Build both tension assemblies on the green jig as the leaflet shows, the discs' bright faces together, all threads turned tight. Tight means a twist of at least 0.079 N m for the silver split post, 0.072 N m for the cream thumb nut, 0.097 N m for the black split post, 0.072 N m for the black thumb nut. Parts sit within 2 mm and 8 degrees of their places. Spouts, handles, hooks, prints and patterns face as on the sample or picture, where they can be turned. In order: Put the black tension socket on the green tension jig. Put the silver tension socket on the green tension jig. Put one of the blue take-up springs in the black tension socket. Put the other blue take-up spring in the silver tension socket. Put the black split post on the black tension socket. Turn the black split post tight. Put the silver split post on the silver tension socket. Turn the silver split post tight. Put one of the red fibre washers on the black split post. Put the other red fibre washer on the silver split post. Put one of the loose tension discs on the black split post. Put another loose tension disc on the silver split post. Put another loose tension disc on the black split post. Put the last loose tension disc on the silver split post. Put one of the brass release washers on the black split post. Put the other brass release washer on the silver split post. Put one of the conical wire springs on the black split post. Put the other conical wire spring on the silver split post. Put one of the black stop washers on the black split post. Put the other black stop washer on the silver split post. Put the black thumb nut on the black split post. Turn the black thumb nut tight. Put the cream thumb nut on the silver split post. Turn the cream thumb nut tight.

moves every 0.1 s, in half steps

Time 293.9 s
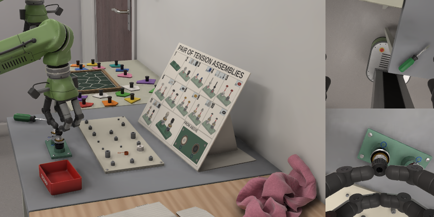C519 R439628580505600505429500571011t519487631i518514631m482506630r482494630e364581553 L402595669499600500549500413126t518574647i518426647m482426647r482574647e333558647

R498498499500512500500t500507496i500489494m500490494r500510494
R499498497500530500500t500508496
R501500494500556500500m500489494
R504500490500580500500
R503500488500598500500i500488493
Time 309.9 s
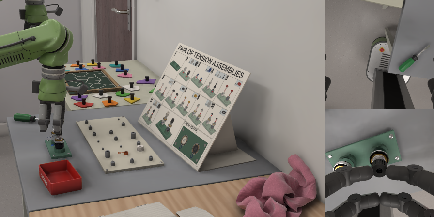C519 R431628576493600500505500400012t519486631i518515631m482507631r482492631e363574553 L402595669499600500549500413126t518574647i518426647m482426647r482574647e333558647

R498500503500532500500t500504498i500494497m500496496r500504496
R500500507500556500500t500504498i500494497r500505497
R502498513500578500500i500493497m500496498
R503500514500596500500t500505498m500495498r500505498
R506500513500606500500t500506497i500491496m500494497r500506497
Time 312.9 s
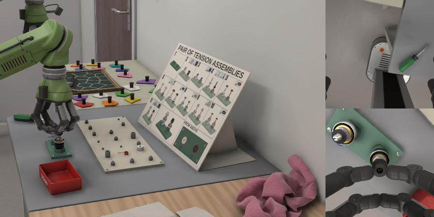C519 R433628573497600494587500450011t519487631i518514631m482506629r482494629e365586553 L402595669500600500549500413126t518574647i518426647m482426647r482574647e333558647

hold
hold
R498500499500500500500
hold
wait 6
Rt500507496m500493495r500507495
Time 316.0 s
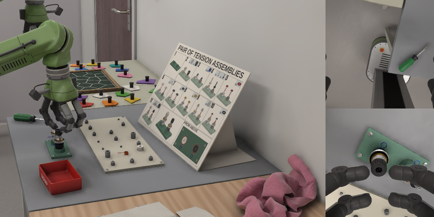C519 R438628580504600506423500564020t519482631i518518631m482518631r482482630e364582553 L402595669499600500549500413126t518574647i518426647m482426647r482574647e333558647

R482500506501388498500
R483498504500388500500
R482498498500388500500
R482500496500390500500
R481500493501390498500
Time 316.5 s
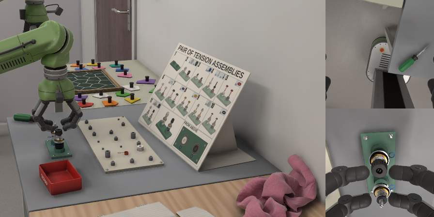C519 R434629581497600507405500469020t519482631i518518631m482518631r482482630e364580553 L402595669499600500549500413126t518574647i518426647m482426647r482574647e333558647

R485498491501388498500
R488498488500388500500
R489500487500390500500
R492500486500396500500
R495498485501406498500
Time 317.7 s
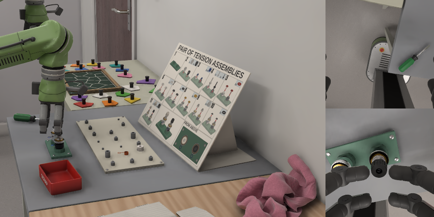C519 R431629576493600499511500401020t519482631i518518631m482518631r482482630e363574553 L402595669499600500549500413126t518574647i518426647m482426647r482574647e333558647

hold
R497500501500502500500t500505500i500495500m500495500
R497500501500504500500t500503500i500498500m500495500r500505500
Rt500498500i500500499m500495500r500505500
R498500499500504500500m500495500r500505500
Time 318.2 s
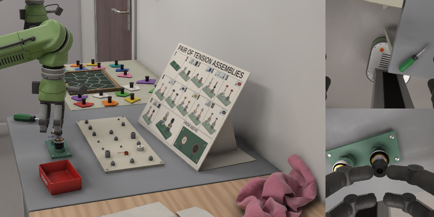C519 R431628576493600499509500400013t519486631i518515631m482510631r482489630e363574553 L402595669500600500549500413126t518574647i518426647m482426647r482574647e333558647

R500500500502508501500m500495500r500505500
R499500502500510500500m500495500r500505500
R498500503500518500500t500502499i500499500m500499499r500501500
R498498503500530500500t500505498i500495498m500496497r500504497
R500498507500554500500t500505498i500494498m500495496
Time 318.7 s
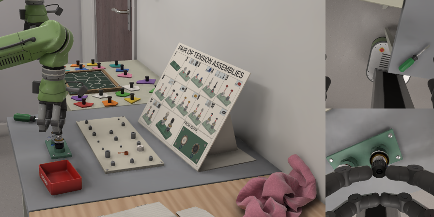C519 R431629577492600501494500400012t519486630i518514630m482506630r482493630e363575553 L402595669499600500549500413126t518574647i518426647m482426647r482574647e333558647

R500500512500578500500r500505497
R503500514500596500500t500505498i500493497m500494497
R506500513500606500500i500492497m500494497r500506497
R510500511500610500500t500506497i500491496m500493496r500507496
R511500509500610500500t500506497i500490495m500492496r500508496
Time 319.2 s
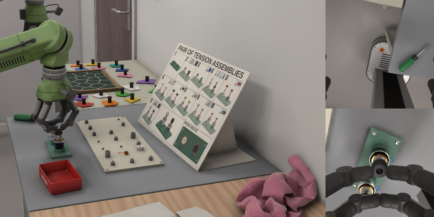C519 R433628580496600506421500438012t519486631i518514630m482505630r482494630e363579553 L402595669500600500549500413126t518574647i518426647m482426647r482574647e333558647

R513500506500610500500
R514500504500610500500t500507496i500488494m500491495r500509495
R515500502500610500500
R514500499500610500500
R513500494500610500500
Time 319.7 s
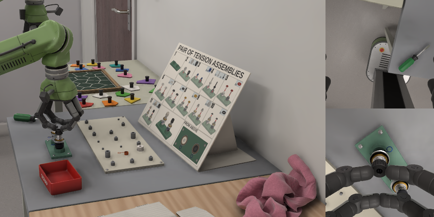C519 R437629581502600507405500532012t519487631i518514631m482505630r482494630e364582553 L402595668500600500549500413126t518574647i518426647m482426647r482574647e333558647

R512500491500610500500
R512500488500610500500
R508500486500610500500
R505502484500610500500
R502502485500610500500
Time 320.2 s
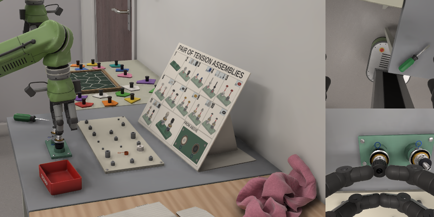C519 R440629578507600502475500597011t519487630i518514631m482505630r482494630e364584553 L402595669500600500549500413126t518574647i518426647m482426647r482574647e333558647

R500500484500610500500
R498500485500610500500
R495502485500604500500
R491502488500592500500
R492500490500570500500
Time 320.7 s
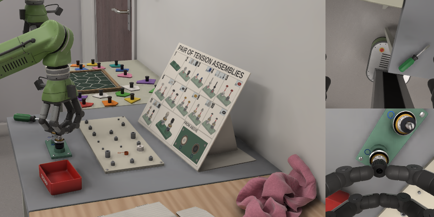C519 R439629574505600496563500578012t519486630i518514631m482505630r482494630e365585553 L402595669500600500549500413126t518574647i518426647m482426647r482574647e333558647

R494500494500544500500
R497500498500522500500
hold
hold
R500500500498498499500t500506497i500491495m500493496r500507496
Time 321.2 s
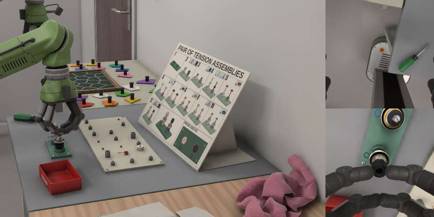C519 R438629573504600495578500563011t519486631i518514631m482505630r482494630e365585553 L402595668500600500549500413126t518574647i518426647m482426647r482574647e333558647

R500500500498494499500t500502500i500497499m500497499r500503499
R502502501500484500500t500499500i500501500m500501500r500499500
R502502504500472500500t500498500
R504502505500450500500t500497500i500503500m500502500r500498500
R505500508501426498500t500497500i500503500m500502499r500498499
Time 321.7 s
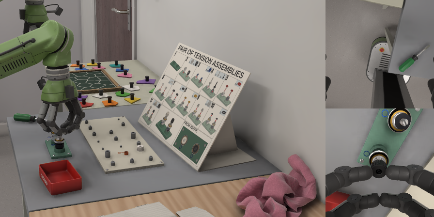C519 R439629574505600495562501578014t519485631i518515631m482507630r482492630e365585553 L402595669500600500549500413126t518574647i518426647m482426647r482574647e333558647

R504498512501408498500t500495500i500506500m500507500r500493500
R502498515500398500500i500503500m500510500r500491500
R500498516500396500500t500499500i500501500
R496498514500396500500t500502500i500499500
R494498513500402500500
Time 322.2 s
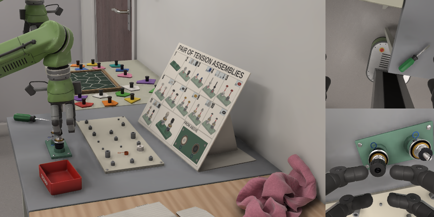C519 R440629578507600501478500598022t519481631i518519631m482517630r482483630e365584553 L402595669499600500549500413126t518574647i518426647m482426647r482574647e333558647

R493498512501412498500
R493500507501436498500
R493500503500458500500
R496498502500480500500
hold
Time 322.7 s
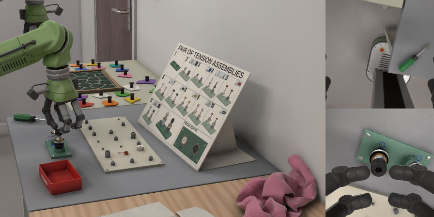C519 R439629580506600505433500574020t519482631i518518631m482517630r482483630e364583553 L402595669499600500549500413126t518574647i518426647m482426647r482574647e333558647

hold
hold
Rt500506500i500495500m500495500r500504500
hold
Ri500495500r500504500
Rt500498500i500499499m500495500r500504500
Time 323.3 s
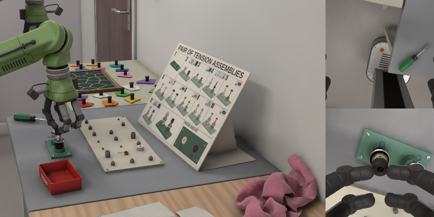C519 R439629580506600505433500574012t519487631i518515631m482513630r482486630e364583553 L402595669499600500549500413126t518574647i518426647m482426647r482574647e333558647

R498500499i500500499m500495500r500504500
Rm500495500r500504500
Rm500495500r500504500
Rm500495500r500504500
Rr500504500
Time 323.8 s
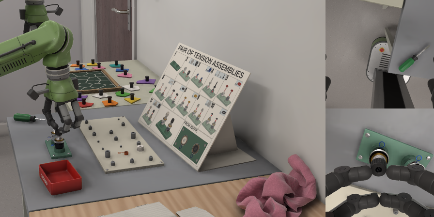C519 R439629580506600505433500574015t519484631i518515630m482506631r482492630e364583553 L402595669499600500549500413126t518574647i518426647m482426647r482574647e333558647

Rt500501500i500499500m500499500r500501500
Rt500507497i500491496m500492495r500508495
Rt500512494i500484491m500485489r500515490
Rt500512493i500483490m500483488r500516489
Rt500512493i500482489m500484488r500516489
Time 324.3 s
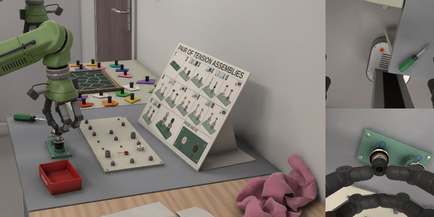C519 R439629580506600505433500574012t519486630i518514630m482504630r482494629e364583553 L402595669499600500549500413126t518574647i518426647m482426647r482574647e333558647

Rt500514492i500480488m500482488r500517489
R498500499500502500500i500479487m500482487r500518488
R499500497500506500500t499514491m500481486
R499500497500508500500t499515491i500478486r500519487
R499500497500512500500
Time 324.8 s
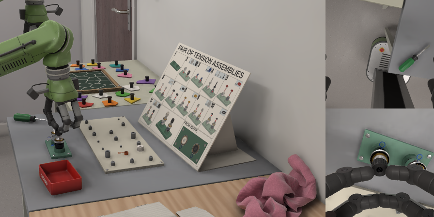C519 R439629580506600505436500577011t518487631i518514631m482504630r482494629e364583553 L402595669500600500549500413126t518574647i518426647m482426647r482574647e333558647

R499500497500516500500
R499500497500520500500
R499500497500526500500
R500500496501542498500
R502500492501564498500
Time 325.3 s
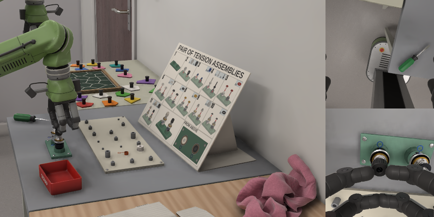C519 R440629579507600503454500589011t518487631i518514631m482504630r482494629e364583553 L402595668499600500549500413126t518574647i518426647m482426647r482574647e333558647

R502500489500586500500
R499502486502600501500
R498502485502606501500
R495502485500608500500
R492500486498604499500
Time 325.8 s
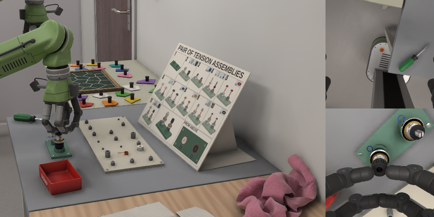C519 R440629575506600497546500589011t518487631i518514631m482504630r482494629e365584553 L402595668500600500549500413126t518574647i518426647m482426647r482574647e333558647

R491500488500596500500
R491502492500578500500
R493502496500556500500
R494502499500532500500
hold
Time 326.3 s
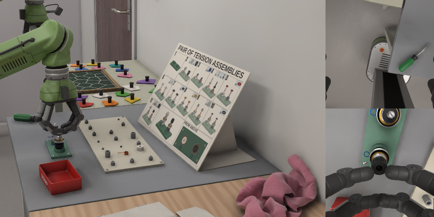C519 R438628573504600494584500555011t517487632i518514631m482504630r482494629e365585553 L402595668500600500549500413126t518574647i518426647m482426647r482574647e333558647

hold
hold
R497502501498510499500
R496502500498520499500
R496502500500524500500t501515489i499479486
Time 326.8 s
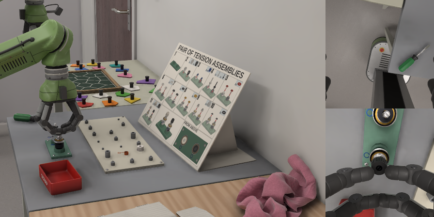C519 R438628572503600493589500546011t517487632i518514631m482504630r482494629e365585553 L402595668500600500549500413126t518574647i518426647m482426647r482574647e333558647

R496502500500524500500i499479486
R497502501500516500500i499479486
Ri498479486
Ri498479486
Ri498479486
R499502502500502500500i498479486
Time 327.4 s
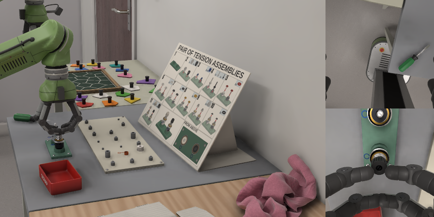C519 R437628572503600493592500538011t518486631i518514631m482504630r482494629e365585554 L402595668500600500549500413126t518574647i518426647m482426647r482574647e333558647

R497502501500510500500i498479486
R497502501500520500500i498479486
R496502500500524500500i498479486
R496502500498524499500i498479486
R497502501498516499500i498479486
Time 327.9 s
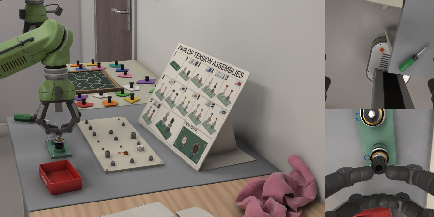C519 R437628572502600493597500523011t518486632i518514631m482504630r482494629e365585553 L402595668500600500549500413126t518574647i518426647m482426647r482574647e333558647

Ri498479486
Ri498479486
Ri498479486
R499504502500502500500i498479486
R499504502500510500500i498479486
R496502502500520500500i498479486
R496502502500524500500i498479487
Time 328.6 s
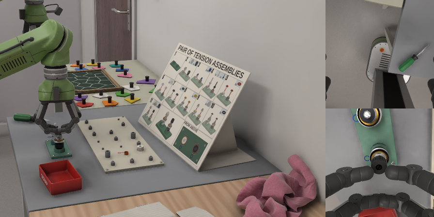C519 R436628572501600493599500515011t518486632i518514631m482504630r482494629e365585553 L402595668500600500549500413126t518574647i518426647m482426647r482574647e333558647

R496504502500524500500i498479487
R498504503500516500500i498479487
Ri498479487
Ri497479487
Ri497479487
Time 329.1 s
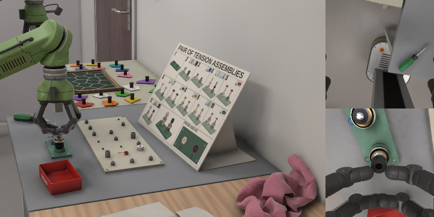C519 R436628572500600493600500504011t518486631i518514631m482504630r482494629e365585553 L402595668500600500549500413126t518574647i518426647m482426647r482574647e333558647

R500500500500500500500i497479487
Ri497479487
R501500503i497479487
Ri497479487
R498500499i497479487
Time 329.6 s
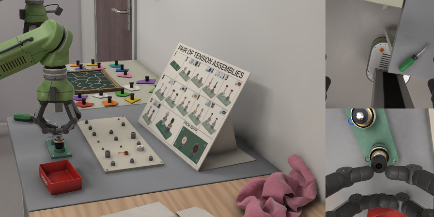C519 R436628571500600494600500505011t518486632i518514631m482504630r482494629e365585553 L402595668500600500549500413126t518574647i518426647m482426647r482574647e333558647

Ri497479487
hold
Rm500482486r500518487
Rr500517487
Rm500483486
Rt500516488r500516487
Rm500484486
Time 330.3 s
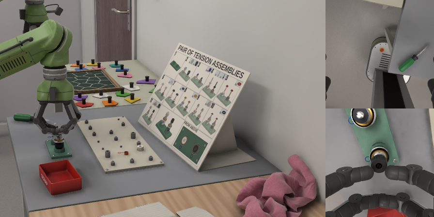C519 R436628571500600493600500505011t518486632i518514631m482504629r482494629e364585553 L402595668500600500549500413126t518574647i518426647m482426647r482574647e333558647

Rm500485486r500515487
Rt501509494i500488494m500493494r500507494
Rt500501499i500498499m500503500r500497500
Rt500499500i500501500m500505501r500494501
Rt500498500i500502500m500506501r500494501
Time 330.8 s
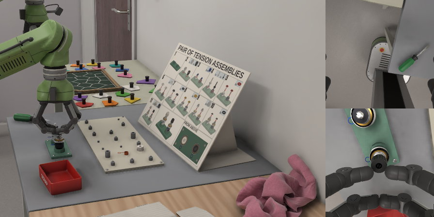C519 R436628571500600493600500505011t518486631i518514631m482506628r482492628e364585553 L402595668500600500549500413126t518574647i518426647m482426647r482574647e333558647

R498498499t500497500i500503500
R498498499t500495500i500505500m500508501r500493501
Ri500505500m500510501r500492501
Rt501499499i500502500r500494501
Rr500497501
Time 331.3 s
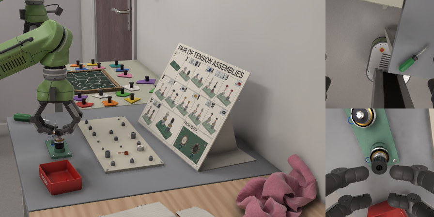C519 R436628571500600493600500505022t518481631i518519631m482517630r482482629e364585553 L402595669499600500549500413126t518574647i518426647m482426647r482574647e333558647

Ri500499500m500501501
R499496502r500500501
R500492504
R504490505m500499500r500501500
R514490504
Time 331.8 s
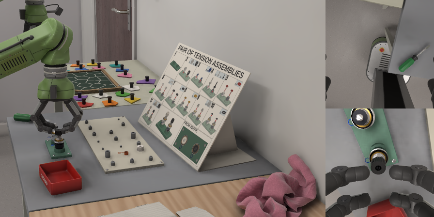C519 R436627572500600493600500505020t519482630i518518631m482519631r482481631e365585554 L402595669499600500549500413126t518574647i518426647m482426647r482574647e333558647

R531490503m500499500r500501500
R553494502
R574498506500498500500
R592500507
R604500507498498499500
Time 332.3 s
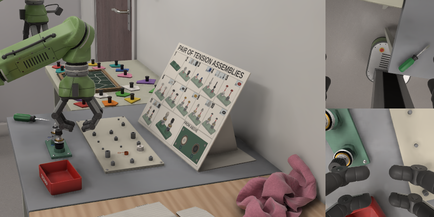C519 R452626573500600493600501505020t519482630i518518631m482518631r482482631e380583558 L402595669500600500549500413126t518574647i518426647m482426647r482574647e333558647

R611506507
R611516507501496498500
R606528507
R598536508502496497500
R582540508
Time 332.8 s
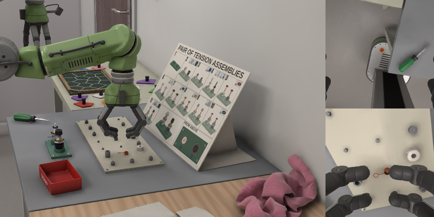C519 R480632575499600493600501508020t519482630i518518631m482518631r482482631e406575563 L402595669500600500549500413126t518574647i518426647m482426647r482574647e333558647

R561534504
R538524502
R521514501
hold
R500500500
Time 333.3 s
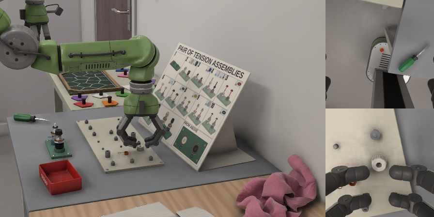C519 R491638576500600493600501508020t519482630i518518631m482518631r482482631e415569564 L402595668500600500549500413126t518574647i518426647m482426647r482574647e333558647

hold
hold
R499500502500498500500
R499502502
R498504499
